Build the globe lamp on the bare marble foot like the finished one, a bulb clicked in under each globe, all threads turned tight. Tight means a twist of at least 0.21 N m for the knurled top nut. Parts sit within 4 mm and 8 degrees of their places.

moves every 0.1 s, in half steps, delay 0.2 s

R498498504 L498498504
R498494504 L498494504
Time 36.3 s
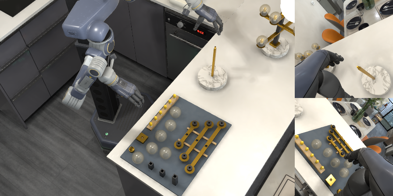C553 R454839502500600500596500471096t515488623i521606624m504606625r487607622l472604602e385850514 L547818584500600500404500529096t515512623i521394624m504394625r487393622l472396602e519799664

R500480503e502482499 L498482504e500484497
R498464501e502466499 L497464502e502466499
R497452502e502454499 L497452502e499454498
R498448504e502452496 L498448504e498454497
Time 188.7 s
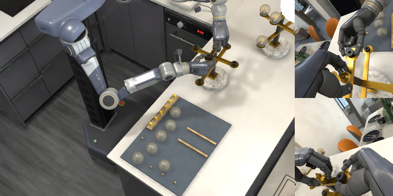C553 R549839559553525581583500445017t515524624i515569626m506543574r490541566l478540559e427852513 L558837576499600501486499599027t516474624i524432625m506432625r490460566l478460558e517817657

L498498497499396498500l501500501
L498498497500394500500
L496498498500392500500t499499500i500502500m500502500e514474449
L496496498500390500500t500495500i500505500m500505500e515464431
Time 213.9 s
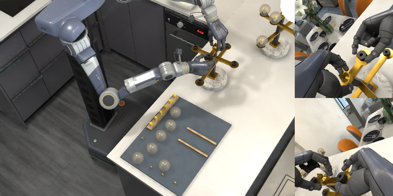C553 R549839559553525581583500445018t515524624i515569626m506543574r490541566l478540559e427853513 L557837575499600500436499577031t517476625i524430625m506429625r490460559l478460554e515820661

L499498498500398500500t499497500i499500500r500499504l501500504
L500498500500398500500t500490498i499503499m500504499r500499502l500500502
L497498500500412500500t500495500i500504500m500505500r500500502
L497498500500450500500t500499500r500500501l500500501
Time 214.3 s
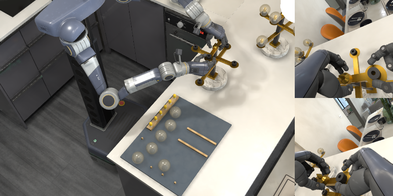C553 R549839559553525581583500445018t515524624i515569626m506543574r490541566l478540559e427853513 L558837575500600499401500512031t515476625i524430625m506429625r490460565l479461559e517816653

Lt500503501i500502501m500504501
L497500502501496502500i500504500m500505500
Lt500502500i500505500m500500499
Li500505500m500499500
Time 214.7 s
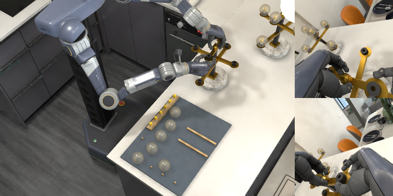C553 R549839558553525581583500445018t515524624i515569626m506543574r490541566l478540559e427853513 L558837574500600499402500480024t515473625i524434625m506435626r490460566l479461560e518814643

L497498500500508500500i500505500m500499500e502492509
L496498501500528500500t500495499i500502499m500501499
L496498501500544500500t501483496i499506497m500507497r500500498l500500498
L496500501500552500500t502472490i498512495m499513495r500500497
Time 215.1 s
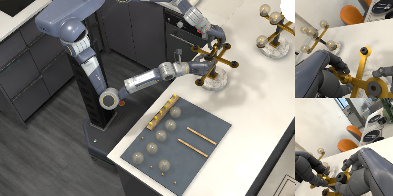C553 R549839559553525581583500445018t515524624i515569626m506543574r490541566l478540559e427853513 L558837574500600499401500484023t515474624i524439626m506434626r490460566l479461560e518813643

L497498502499552498500t502472490i497514495m499514495r500500497l501500497
L497498502500552500500t501477492i498511496m500511496r500500497
L497498502500552500500t501474490i497513495m500513495r500500497l501499497e495506536
L497498502500552500500t502471487i497515494m500515493r500500497
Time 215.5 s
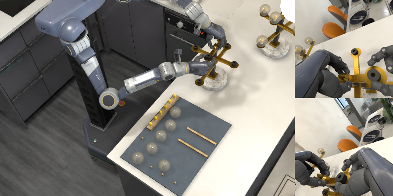C553 R548839559553525581583500445018t515524624i515569626m506543574r490541566l478540559e427853513 L557837575500600499402500522016t516469624i524440625m505436625r490460563l479461557e517816652

L500498503500552500500t502470487r500500497l500500498
L500498503500552500500t502469486i498516493r500499497l500500498
Rt500501500 L500498503499544498500t501469486m500516493l500500498
L498498501497526500500i497516494r500499498l500499498
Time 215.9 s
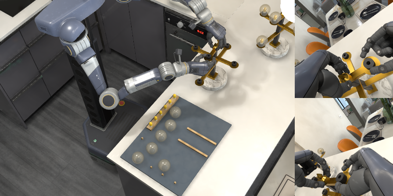C553 R548839559553525581583500445018t515524624i515569626m506543574r490541566l478540559e427853513 L557837575499600500421500562015t517468624i524440625m506436625r490460559l479460554e516818660

hold
L500498500
Lt500470486r499499499l500499499
L500498500500506500500
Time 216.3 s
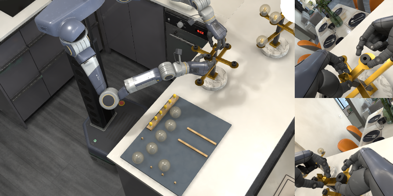C553 R549839559553525581583500445018t515524624i515569626m506543574r490541566l478540559e427853513 L557837575500600499429500571015t517468624i524440625m506436625r490459557l478459552e515819661

L498498501500524500500
L498498501501540502500
L498498501500548500500e502494499
Rt499501500 L498498501500550500500
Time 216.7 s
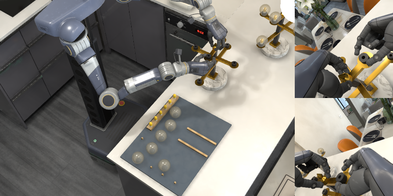C553 R549839559553525581583500445018t515524624i515569626m506543574r490541566l478540559e427853513 L557837575499600499438500578015t517469624i523440625m506436625r490458556l478458551e515820661

L498498501500548500500
L498498501500542500500
L498498501500526500500t499469486r500499500
Rt500502500
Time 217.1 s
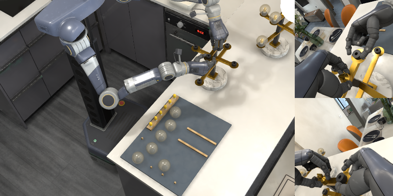C553 R548839559553525581583500445018t515524624i515569626m506543574r490541566l478540559e427852513 L557837575499600500469500595015t517469624i523440625m506437625r490458556l478458551e515819661

hold
hold
L500498500502520499500
L498498501502540499500t498469486i498515494
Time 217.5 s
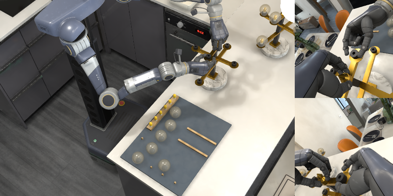C553 R548839559553525581583500445017t515524625i515569626m506543574r490541566l478540559e427852513 L557837575499600499476500597015t517469624i523440625m506437625r490457556l478458551e516819660

L498498501500548500500
L500498500501550502500
L500498500501550502500
L498498501500546500500
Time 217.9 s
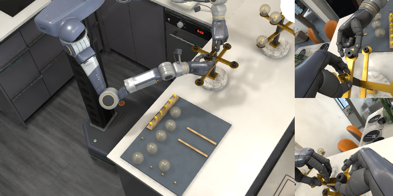C553 R548839559553525581583500445017t515524625i515569626m506543574r490541566l478540559e427852513 L557837575499600500503500600015t517469624i525440625m507437625r490457556l478458551e516818656

Rt501502500 L497498500500530500500t496469486m499516492
hold
hold
L499498498502486499500e498498514
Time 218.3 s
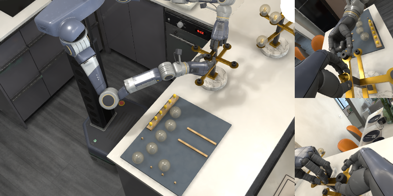C553 R548839559553525581583500445018t515524625i515569626m506543574r490541566l478540559e427852513 L557837576499600500529501596015t517469624i525440625m506437625r490457556l478458551e518814649

Rt500502499 L499498498502468499500t497476491i497511496m499512495
Rt500502499 L500496500500462500500t499492498i499503499m500504499
L500494500500464500500t502501500i500499500m500499500
L500494500500476500500t503502500i501497500m500498500
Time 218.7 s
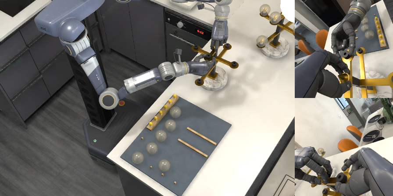C553 R548839559553525581583500445017t515525624i515569626m506543574r490541566l478540559e427853513 L557837576499600500515500599016t515469624i524441625m506436625r490457556l478458551e517815653

Lt502503500i500497500m500498500
Lt501504500i500496500m500497500
Lt499506500i499492500m500496500r500501502l501502502
Rt500500501 Lr500502506l501503503
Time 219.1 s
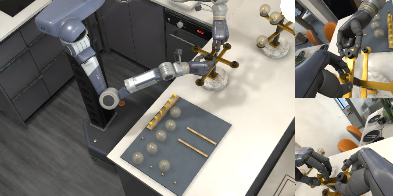C553 R549839559553525581583500445016t515525624i515569626m506543574r490541566l478540559e427852513 L558837575499600499501501600022t517472624i525437625m506433625r490457556l478458551e517817656

Rt500499500 Lt498503500m500498500r500501504l500502505
Rt500499500
Lr500500502l500500502
L496498501l501500502
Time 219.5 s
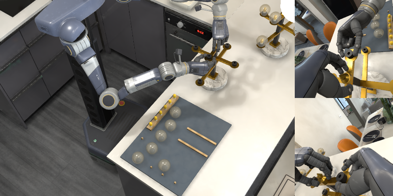C553 R549839559553525581583500445017t515525624i515569626m506543574r490541566l478540559e427853513 L558837575499600500501500600033t516477624i524430625m506430625r490459561l478461555e517817656

Lt500500501r500500502
Lr500500502l501500502
Lr500500502
Lr500500502l500500502
Ll500500501
L496500501502476499500r500501501
L496500501502436499500r500501501
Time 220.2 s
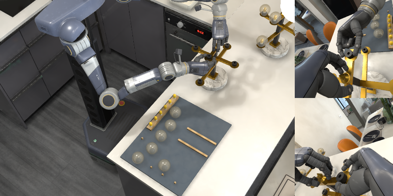C553 R549839559553525581583500445017t515524624i515569626m506543574r490541566l478540559e427853513 L557837576499600500501500600033t515478625i524429625m506429625r490459565l479461559e517817656

L497500500500408500500
L497500500500400500500e497494522
L496500498498398501500t500496499i499500500m500501499
L496498495499398498500t501487497i499504499m500505498r500500498l500499498
